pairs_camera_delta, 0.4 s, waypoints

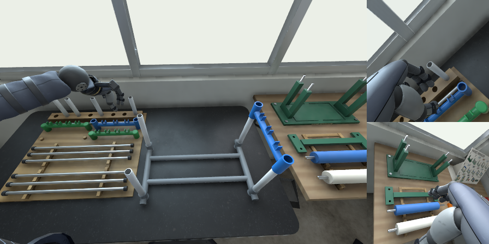R 470 19 337, 0 66 75, 56 -62 55, 96, tips 15 -12 123, 21 106 124, 4 106 125, -13 107 122, -28 104 102. L -278 -71 650, 0 66 75, -15 74 -65, 26, tips 15 -26 124, 24 -67 125, 6 -67 125, -10 -40 66, -21 -39 59. Base. Head 6 49. Camera 610, 0 -66 -75

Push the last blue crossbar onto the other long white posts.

R: position x=+0 y=+0 z=+0 | L: position x=-46 y=+37 z=+50 rotation rx=-0.1 ry=-6.8 rz=-7.4 grip=+1 thumb thumb_x=+0 thumb_y=+0 thumb_z=+0 index index_x=+0 index_y=+1 index_z=+0 middle middle_x=+0 middle_y=+0 middle_z=+0 ring ring_x=+0 ring_y=+0 ring_z=+0 little little_x=+0 little_y=+0 little_z=+0 | base forward=+0 left=+0 turn_left=+0.0 | head pan=+0.1 tilt=+0.0
